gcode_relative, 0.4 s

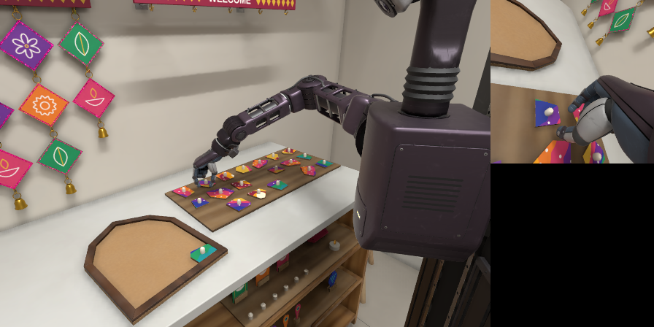R 536 -269 830, 5 2 -100, 95 30 5, 14, tips 13 21 105, 13 58 106, 6 36 62, -8 34 55, -18 33 50. Base. Camera 204 484 1255, 23 -88 -40, -97 -24 -3

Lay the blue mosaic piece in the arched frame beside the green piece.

G91 G1 X12.1 Y16.8 Z-20.5 A0.0 B0.0 C0.0 S12.8
M100 (thumb) -0.1 1.2 0.0
M100 (index) 0.1 -1.2 0.0
